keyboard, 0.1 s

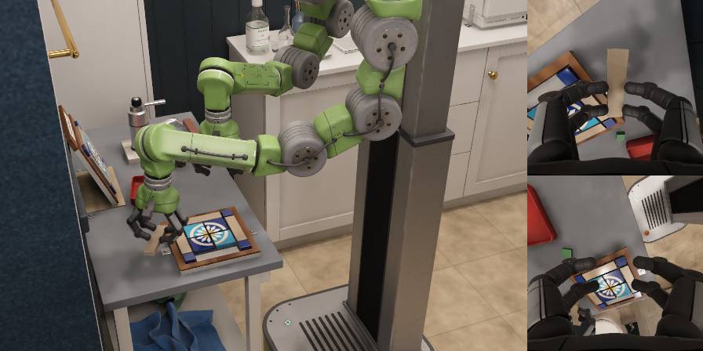R -112 930 1460, 0 100 0, 100 0 -7, 46, tips 18 -31 131, 18 31 131, -18 31 131, -18 -31 130. L -249 993 1286, -9 100 2, -98 -9 19, 19, tips 18 19 130, 18 -16 130, -18 -17 130, -18 18 130. Base. Camera 1049, 0 54 84, 100 1 0

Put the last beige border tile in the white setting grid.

L> d21 s1 e8 x15 index 0 1 0 middle 0 1 0 ring 0 -1 -1
